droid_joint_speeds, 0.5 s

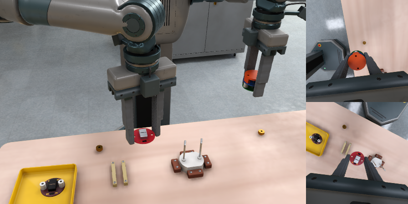R joints 100 19 -96 85 -80 89 45, 649 -50 112, -1 -1 -100, -37 93 0, 52. L joints 100 52 -87 122 -79 96 -13, 501 251 134, -1 0 -100, 99 10 -1, 52. Torso joints 592. Camera 1161 -70 532, -83 7 -55, 8 100 0

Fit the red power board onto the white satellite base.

[-0.01, -0.32, 0.03, -0.15, 0.01, 0.00, 0.18, 0.67, 0.00, 0.00, 0.00, 0.00, 0.00, 0.00, 0.00, 0.67, 0.000]
